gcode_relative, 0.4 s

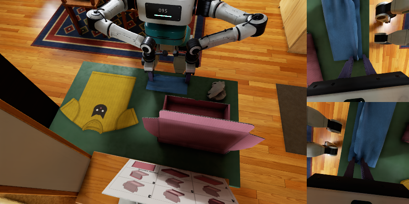R 419 -19 22, 0 0 -100, 99 11 0, 21. L 389 198 21, 0 0 -100, -99 -11 0, 37. Base. Camera 1058 180 903, -46 -15 -87, -22 97 -5

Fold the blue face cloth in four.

T1 G91 G1 X-12.5 Y-2.5 Z10.5 A-0.3 B0.2 C0.0 S48.1
T2 G91 G1 X-12.8 Y-0.8 Z10.5 A0.0 B0.0 C0.0 S47.8
